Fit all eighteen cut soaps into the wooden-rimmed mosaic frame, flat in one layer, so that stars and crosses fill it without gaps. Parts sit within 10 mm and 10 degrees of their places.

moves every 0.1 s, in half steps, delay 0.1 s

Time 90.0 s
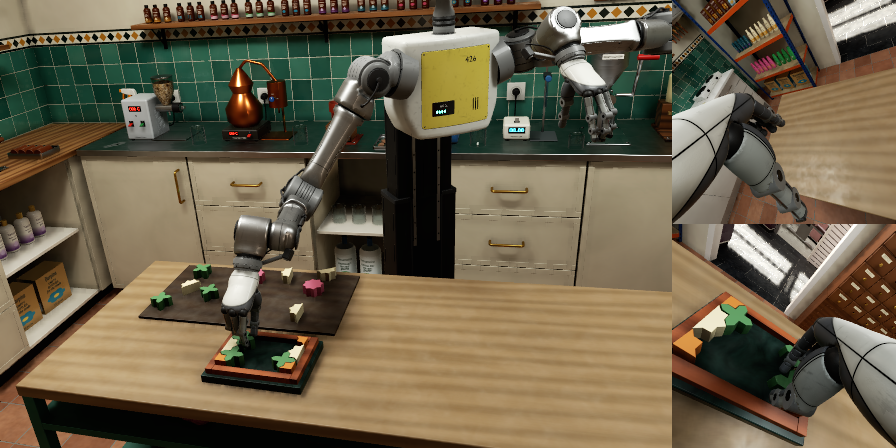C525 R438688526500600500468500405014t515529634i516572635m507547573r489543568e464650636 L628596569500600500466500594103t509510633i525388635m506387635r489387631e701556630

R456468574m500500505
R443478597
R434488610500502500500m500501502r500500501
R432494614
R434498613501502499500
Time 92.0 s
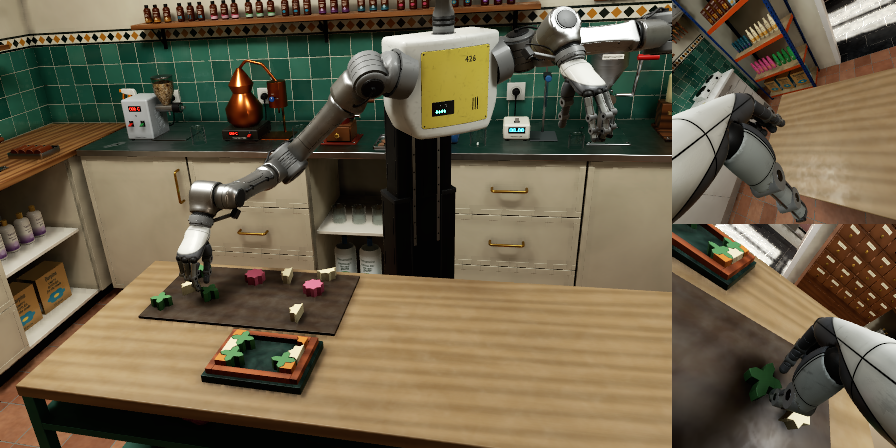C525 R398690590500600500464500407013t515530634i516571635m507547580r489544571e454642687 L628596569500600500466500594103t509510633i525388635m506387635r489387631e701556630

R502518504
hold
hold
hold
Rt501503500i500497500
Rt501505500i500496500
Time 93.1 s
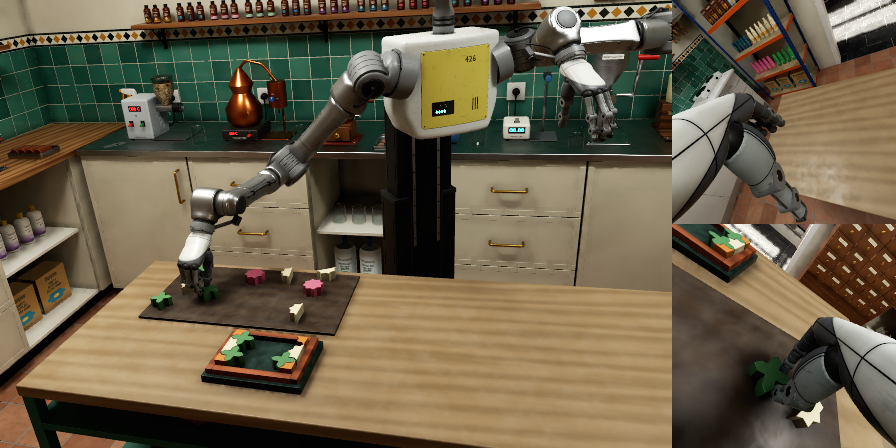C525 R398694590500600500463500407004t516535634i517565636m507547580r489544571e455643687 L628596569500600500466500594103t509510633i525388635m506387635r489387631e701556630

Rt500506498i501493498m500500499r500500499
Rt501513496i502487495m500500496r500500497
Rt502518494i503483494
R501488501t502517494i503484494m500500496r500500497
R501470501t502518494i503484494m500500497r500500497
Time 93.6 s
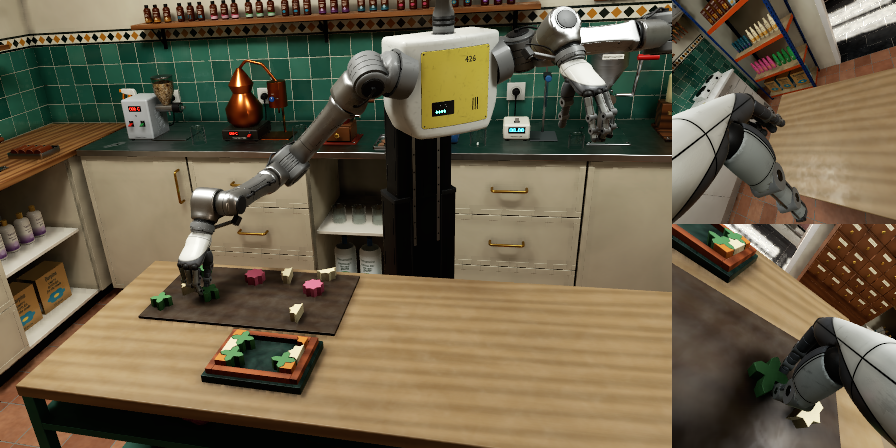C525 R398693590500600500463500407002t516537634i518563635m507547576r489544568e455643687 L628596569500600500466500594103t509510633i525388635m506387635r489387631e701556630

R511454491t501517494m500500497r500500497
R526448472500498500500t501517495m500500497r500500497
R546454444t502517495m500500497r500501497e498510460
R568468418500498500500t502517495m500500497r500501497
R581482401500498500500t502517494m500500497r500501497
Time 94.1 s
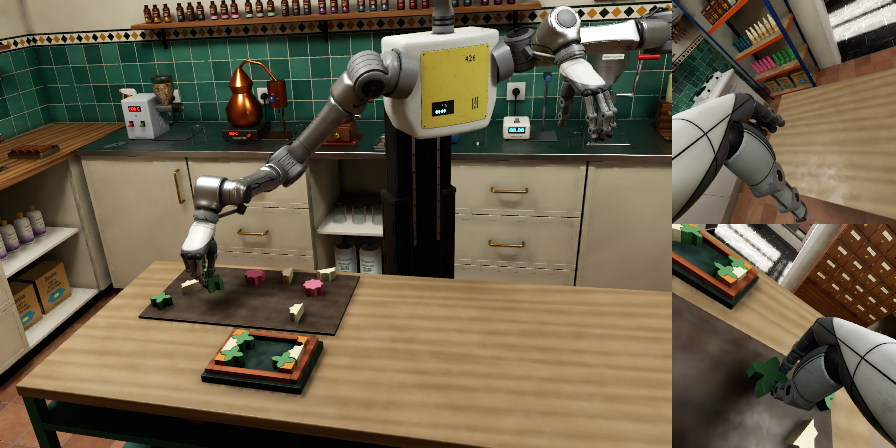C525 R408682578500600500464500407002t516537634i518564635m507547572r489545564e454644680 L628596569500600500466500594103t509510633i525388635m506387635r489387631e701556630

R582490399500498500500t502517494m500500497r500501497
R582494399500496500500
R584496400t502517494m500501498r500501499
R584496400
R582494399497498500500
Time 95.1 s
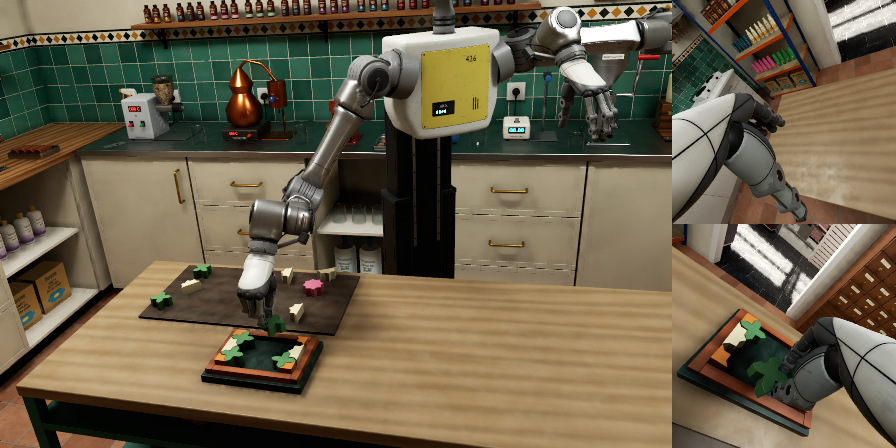C525 R450682525500600501468501405002t516537634i518564635m507548568r489546561e468652634 L628596569500600500466500594103t509510633i525388635m506387635r489387631e701556630

R528506469
R516502485
R507498495
hold
hold
R502500504500502500500
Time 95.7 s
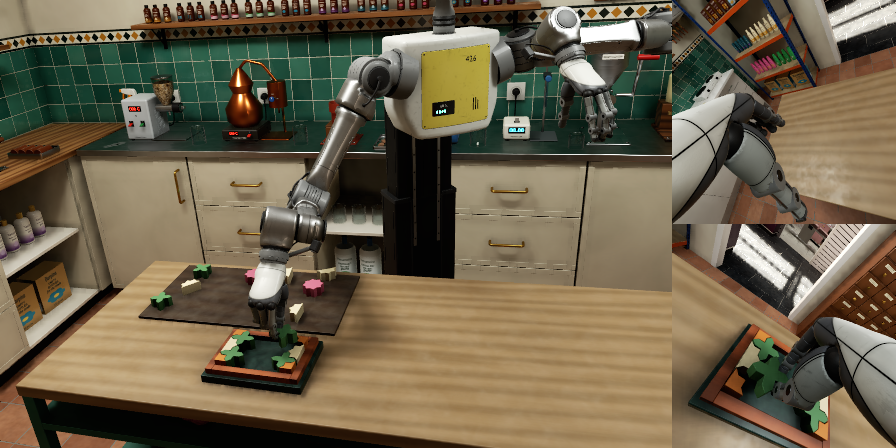C525 R454683520500600500469500405002t516537634i518564635m507548568r489546561e471652629 L628596569500600500466500594103t509510633i525388635m506387635r489387631e701556630

R500504506500504500500
R502510504
R502514504
R500516503
R500518503
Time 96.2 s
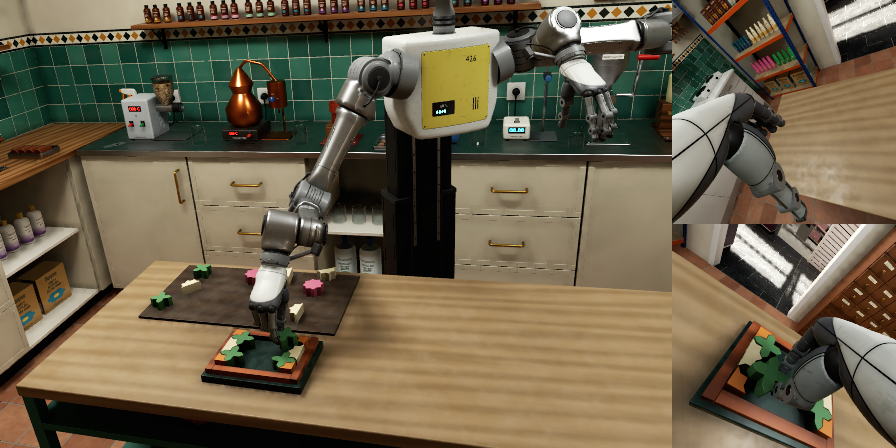C525 R454686520501600500467500406002t516537634i518564635m507548568r489546561e472653630 L628596569500600500466500594103t509510633i525388635m506387635r489387631e701556630

R501516501
R503514503
R506510503
R509504502
R510500501
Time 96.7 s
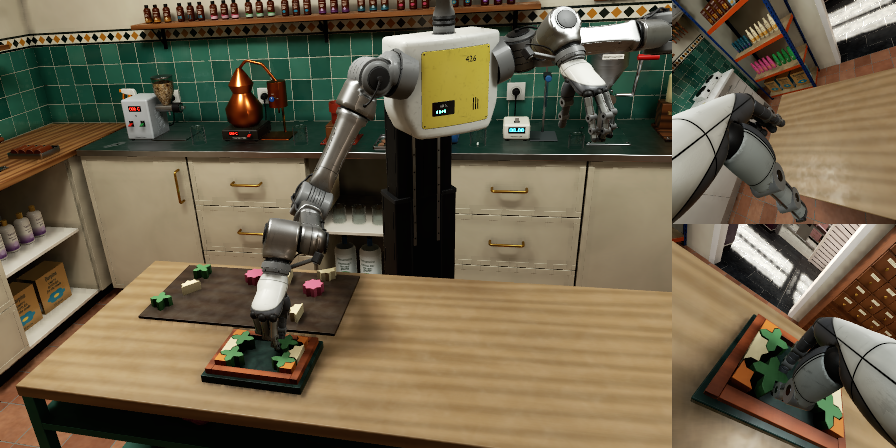C525 R455691520501600500467500406002t516537634i518564635m507548568r489546561e473654631 L628596569500600500466500594103t509510633i525388635m506387635r489387631e701556630

R510498501
R510498501
R510498501
R511498500t505517494r500501499
R510498501t505517494
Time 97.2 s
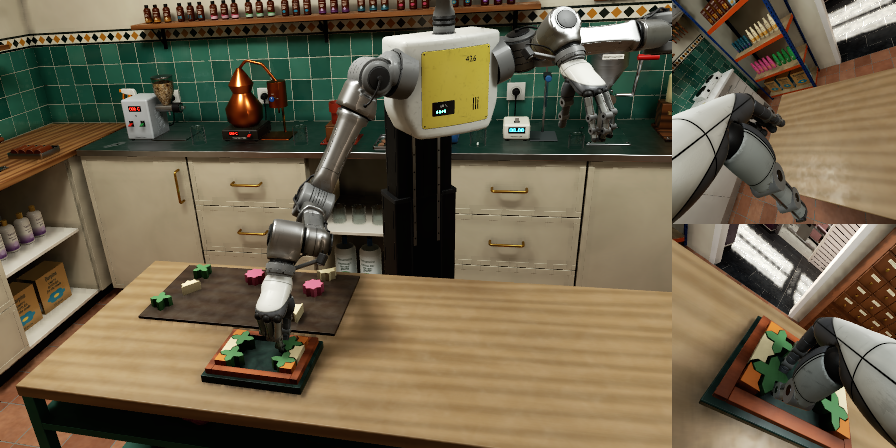C525 R457691520500600500467500406002t516537634i518564635m507548568r489546561e475655630 L628596569500600500466500594103t509510633i525388635m506387635r489387631e701556630

R507498501t505517494
Rt505517494
Rt505517494
Rt505517494
Rt504513496i501487496
R503498503t501504499i500496499
Rt500499500i500501500
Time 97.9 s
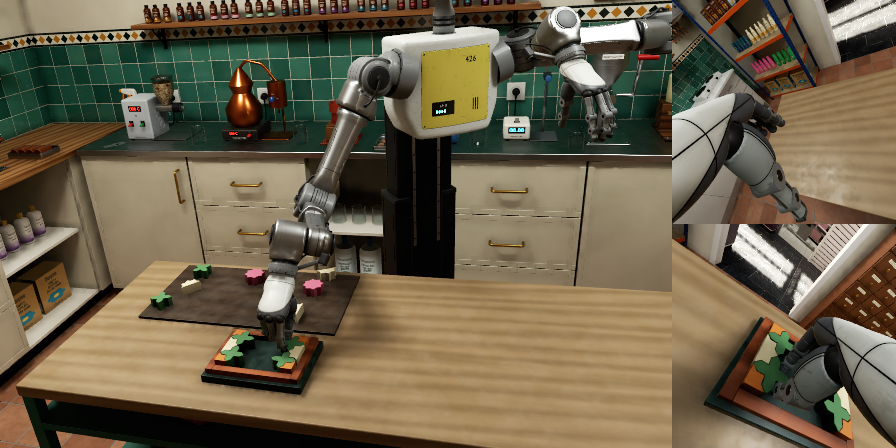C525 R458691520500600500467500406003t516537634i517564636m507548568r489547560e475655630 L628596569500600500466500594103t509510633i525388635m506387635r489387631e701556630

hold
Rt500499500
Ri500501500
Rt500497500i500503500
Rt499494500i499506500m500499503r500499503
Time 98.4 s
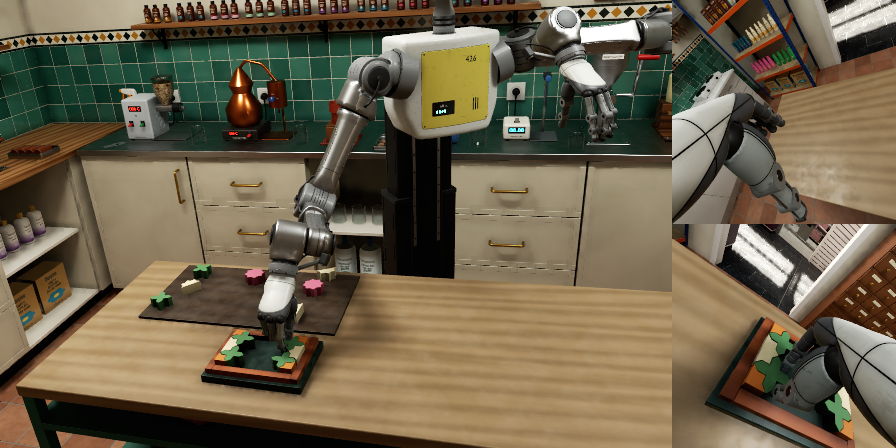C525 R458691520501600500467500406006t516535634i518566636m507548568r489547560e475655630 L628596569500600500466500594103t509510633i525388635m506387635r489387631e701556630

R501494501t499493500i499505500m500500505r500497506
R502480504t499494500m500497506r500497508
R502464510m500499507r500498507
R508460535500494500500t500501500i499500500m500501505r500499505
R515464566500488500500m500501505r500500503
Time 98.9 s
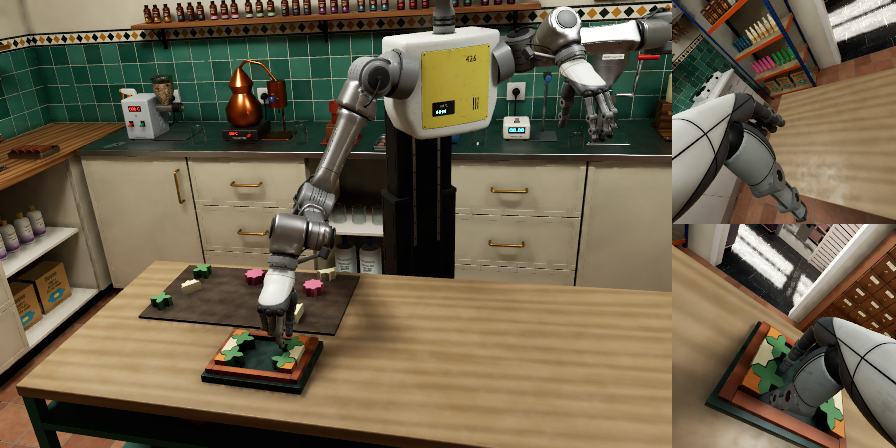C525 R459686522500600500469500405015t515528634i517572636m507546576r489543569e473655633 L628596569500600500466500594103t509510633i525388635m506387635r489387631e701556630

R522472594500482500500r500500502
R526482614500478500500m500500502
R526490622501476499500m500500502
R529496625501476499500
R530498623501476499500
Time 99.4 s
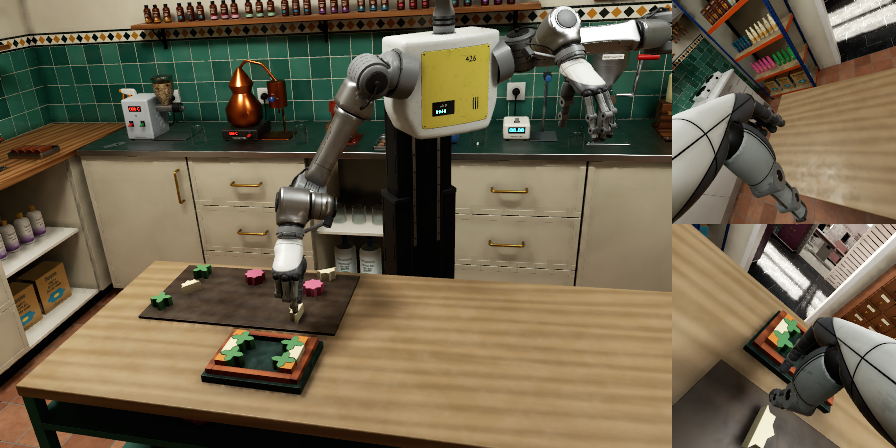C525 R466682552500600499488499401013t515530634i516572636m507547580r489543571e467657662 L628596569500600500466500594103t509510633i525388635m506387635r489387631e701556630

R529500622501476499500
R528502623503476497500
R528502623503478497500
R529504619501478499500
R526510611501478499500e511462609
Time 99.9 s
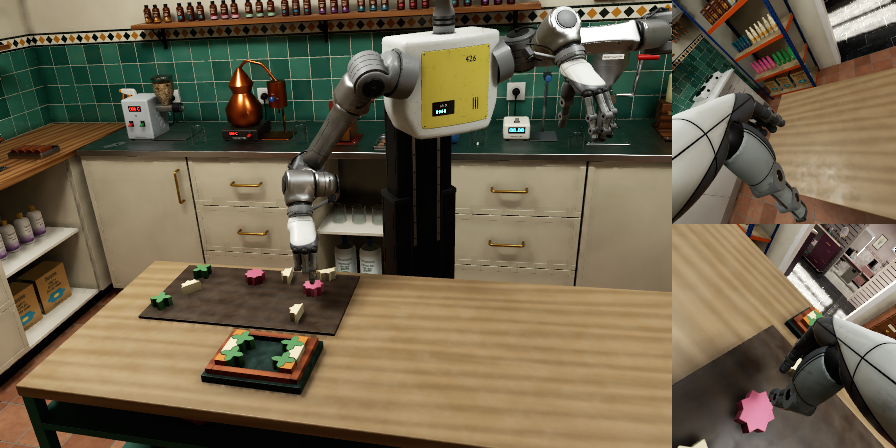C525 R474682585500600499509499400013t515530634i516572636m507547580r489543571e467649696 L628596569500600500466500594103t509510633i525388635m506387635r489387631e701556630

R521514593501482499500
R517518573501486499500
R512518549501490499500
R507516531501494499500
R503510517
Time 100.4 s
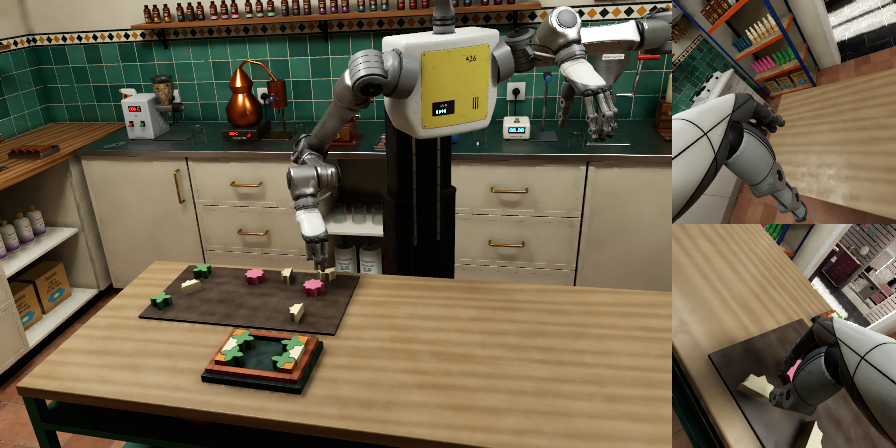C525 R478687602500600500521500402013t515530634i516572636m507547580r489543571e470642713 L628596569500600500466500594103t509510633i525388635m506387635r489387631e701556630

hold
hold
hold
R500506503t500498500i500501500
R500516503
R500524503
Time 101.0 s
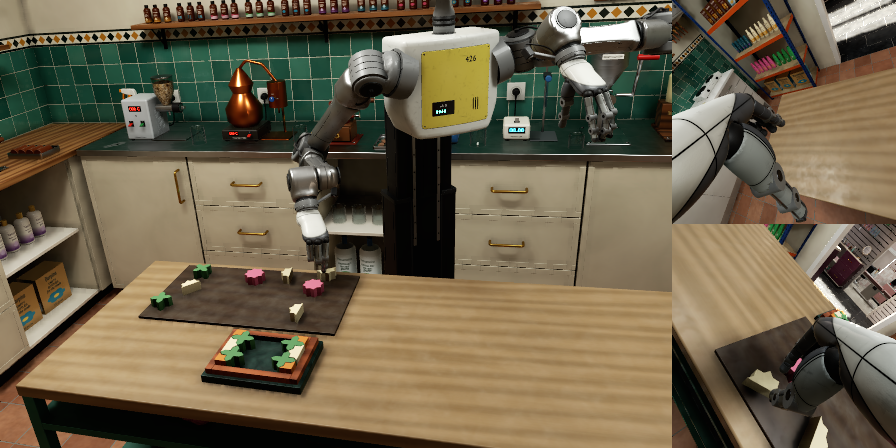C525 R478688603501600500521500402014t515529634i516572636m507547580r489543571e471642714 L628596569500600500466500594103t509510633i525388635m506387635r489387631e701556630

R500526503
R501514501
R500502503
hold
hold
Rt500502500i500497500
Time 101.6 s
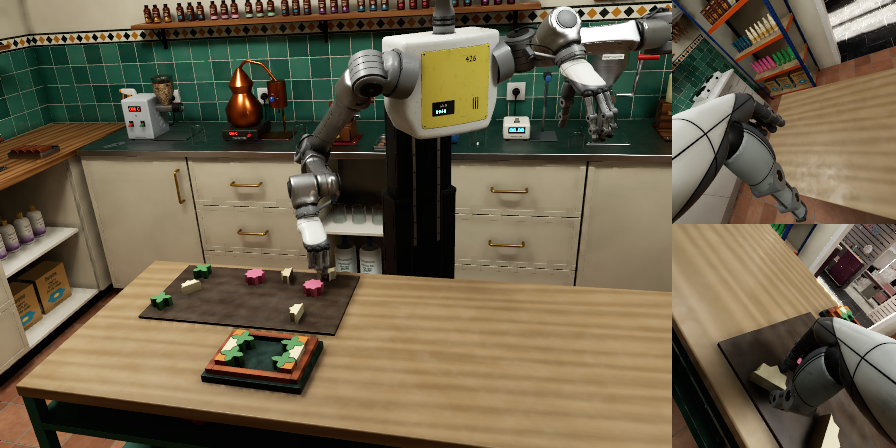C525 R478693603501600500521500402016t515528634i516573636m507547581r489543571e472643714 L628596569500600500466500594103t509510633i525388635m506387635r489387631e701556630

Rt501506500i500494500
Ri500494500
Rt501505500i501493500
Rt501504500i501493500
Rt500501500i500497499
Rt501507498i501492497m500500498r500500499
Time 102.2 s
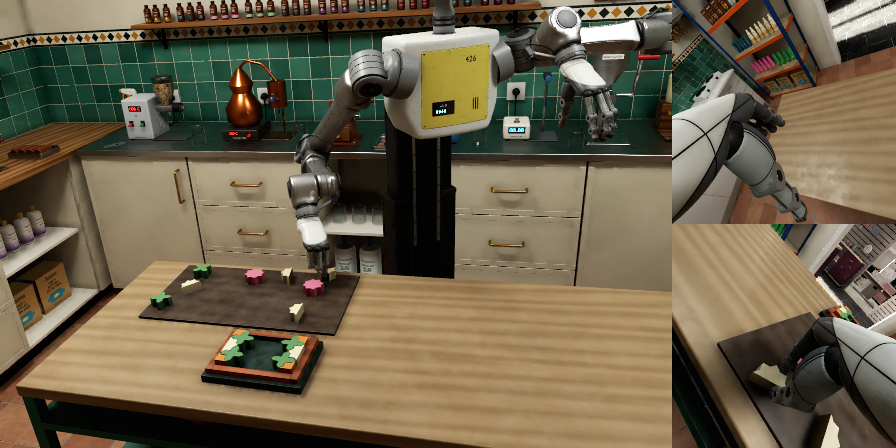C525 R478693603501600500521500402007t516533635i517566637m507547581r489543571e472643714 L628596569500600500466500594103t509510633i525388635m506387635r489387631e701556630

Rt501514495i502486494m500500496r500500497
R501496501t502519494i503483494
R501482501t502518494m500500496r500500497
R499466499t502518494m500500497r500500497
R492454482500504500500t502518494i503483494m500500497r500500497
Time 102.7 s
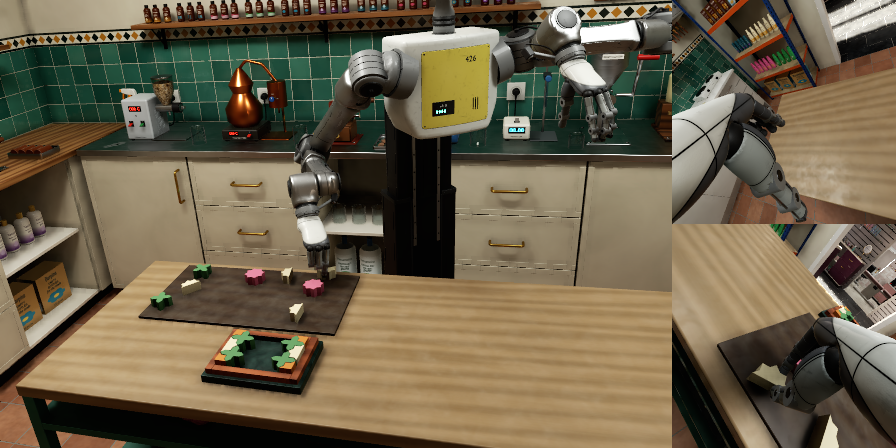C525 R478690603500600500521500402005t516534634i517564635m507547576r489543568e471642714 L628596569500600500466500594103t509510633i525388635m506387635r489387631e701556630

R487450458500510500500t502517495m500500497r500500497
R479460426500514500500t502517495m500500497r500501497
R469474401500520500500t501517495m500500497r500501497e480542392
R464484388500522500500t501517495m500500497r500501497e490544379
R466490387499522501500t502517495m500500497r500501498
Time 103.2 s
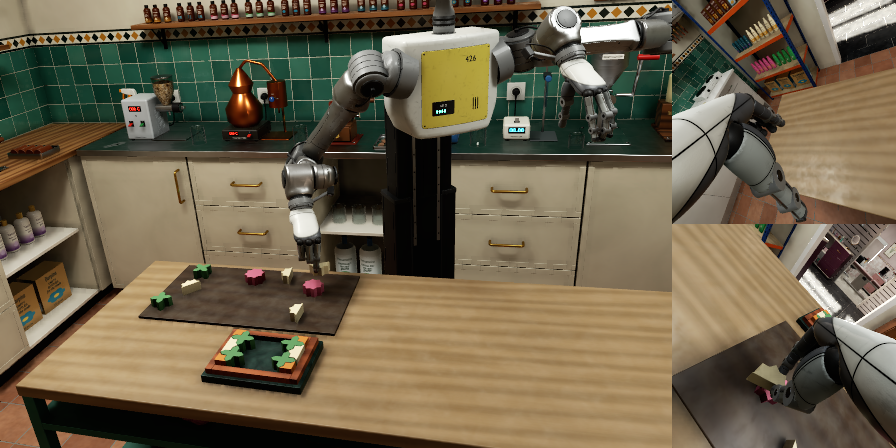C525 R472681584501600500508500400005t516535634i518564636m507547571r489544563e464650691 L628596569500600500466500594103t509510633i525388635m506387635r489387631e701556630

R466494390499524501500t502517495m500501497r500501498
R466496390499524501500t502517495r500501499
R466496390500522503500t502517494r500502499
R466498390499522504500t502517494
R467500394497522503500t502517494
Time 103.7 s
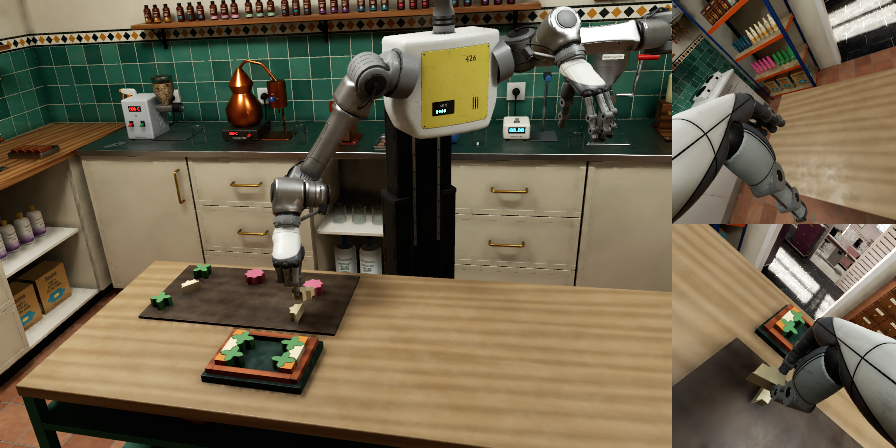C525 R462680552501600501487501401005t516535634i518564636m507548568r489546560e464654658 L628596569500600500466500594103t509510633i525388635m506387635r489387631e701556630

R469502401499520501500t502517495
R475504417499518501500
R482504434497514503500
R487506455497510503500
R492506473497506503500
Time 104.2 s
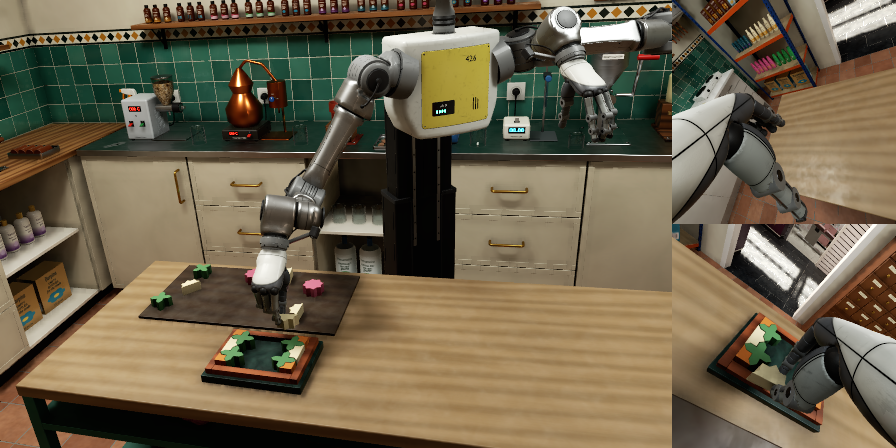C525 R454681528501600501471501404005t516535634i518564636m507548568r489547560e468653636 L628596569500600500466500594103t509510633i525388635m506387635r489387631e701556630

R497504489
hold
hold
hold
hold
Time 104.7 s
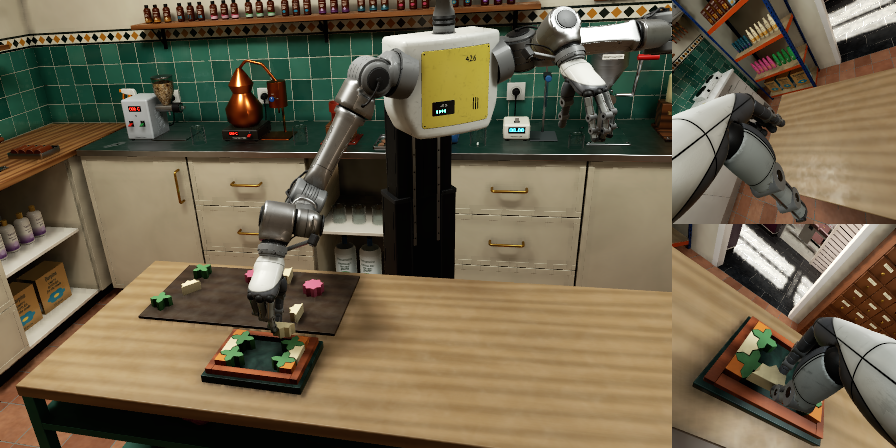C525 R453682526500600500469500405005t516535634i518564636m507548568r489547560e469653635 L628596569500600500466500594103t509510633i525388635m506387635r489387631e701556630

hold
R502500504500504500500
R500502506500506500500
R500504503
R500506503
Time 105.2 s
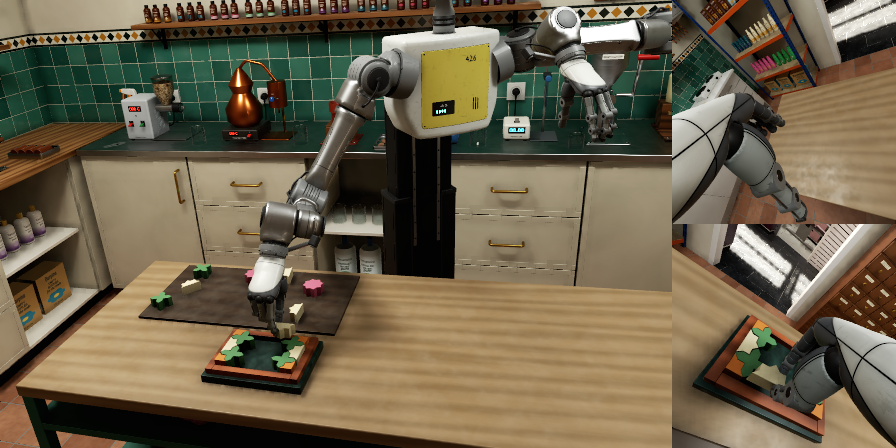C525 R453683526500600500467500406005t516535634i518564636m507548568r489547560e469653635 L628596569500600500466500594103t509510633i525388635m506387635r489387631e701556630

R500506503
R501506501
R503506500
R503506500
R501506501
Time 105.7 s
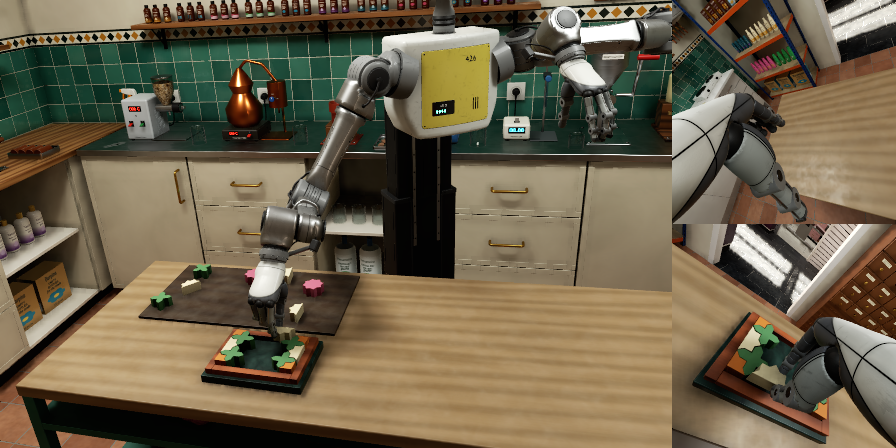C525 R453686526500600500467500406005t516535634i518564636m507548568r489547560e470654635 L628596569500600500466500594103t509510633i525388635m506387635r489387631e701556630

R501506501
R501506501
R501504501
R503504503
R503506503
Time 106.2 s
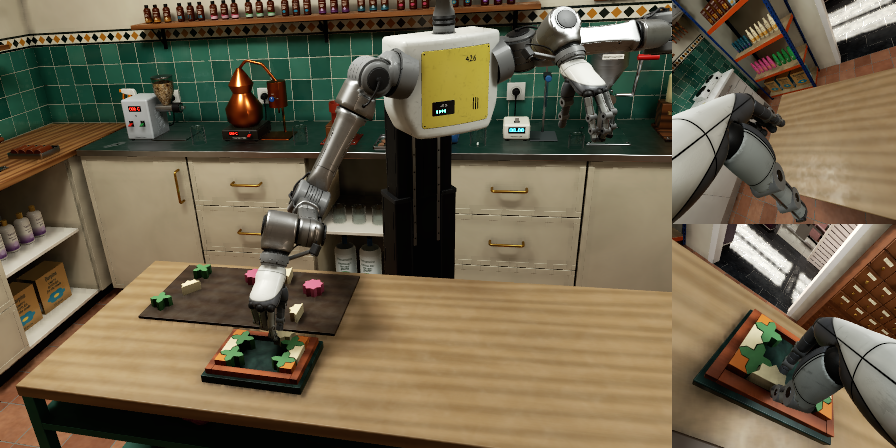C525 R453688525500600500467500406005t516535634i518564636m507548568r489547560e471654635 L628596569500600500466500594103t509510633i525388635m506387635r489387631e701556630

R502508504
R502506504
R503504503
hold
hold
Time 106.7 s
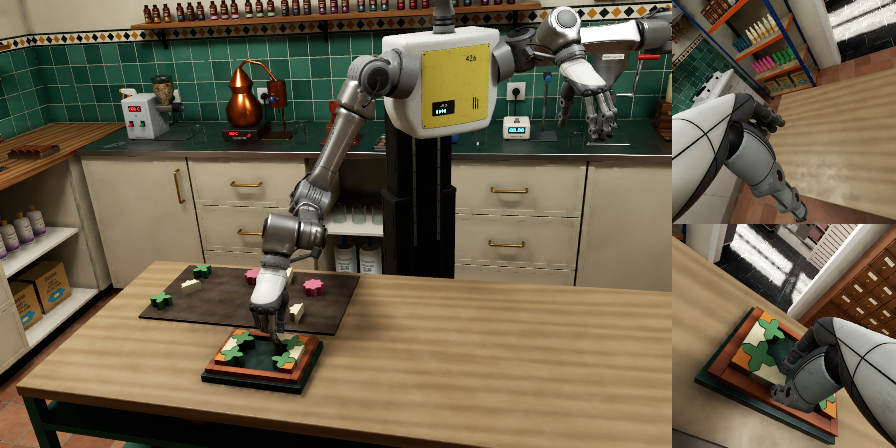C525 R454690526500600500467500406005t516535634i518564636m507548568r489547560e471655636 L628596569500600500466500594103t509510633i525388635m506387635r489387631e701556630

hold
Rt502510497i501490497
R501500501500502500500t500501500i500499500
Rt500499500i500501500
hold
R502500504t500499500i500500499
R502500504500498500500t500498500i500500499
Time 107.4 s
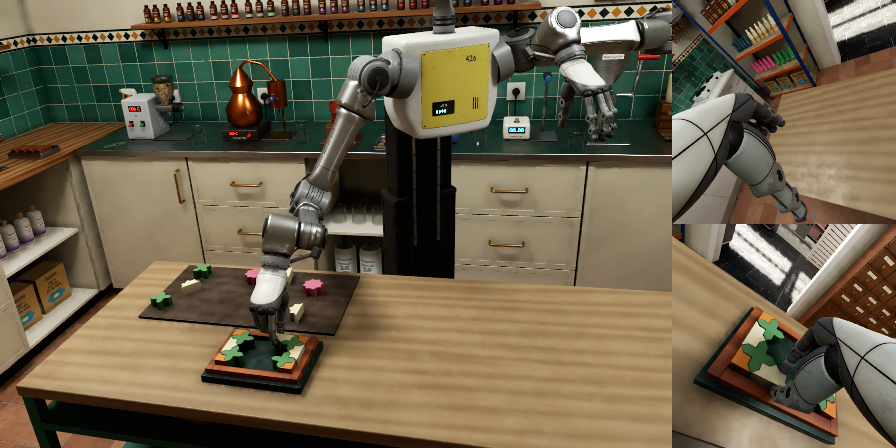C525 R453690525500600500466500406007t516534634i517567636m507548568r489547560e472655635 L628596569500600500466500594103t509510633i525388635m506387635r489387631e701556630

Rt499495500i500504500
R502498504t498492500i499507500m500501504r500498505
R502482504t498490501i499507500m500499505r500497507
R502466507500496500500t498491501i499503500m499500506r500497507
R505464518499480499500t500499500m499499505r500499506
